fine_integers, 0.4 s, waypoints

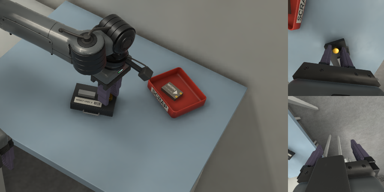R 386 69 148, 0 0 -100, 0 -100 0, 94. L 350 460 43, 0 0 -100, 6 -100 0, 30. Base. Camera 835 -160 975, -34 56 -76, 75 64 13
38557,6896,14783,31409,0,8,9400,35031,46022,4311,31379,883,36,3015,0,0,0

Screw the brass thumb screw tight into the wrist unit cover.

38589,6920,14802,31410,4,8,9400,35062,46037,4331,30977,5107,41,3015,-1,-2,0
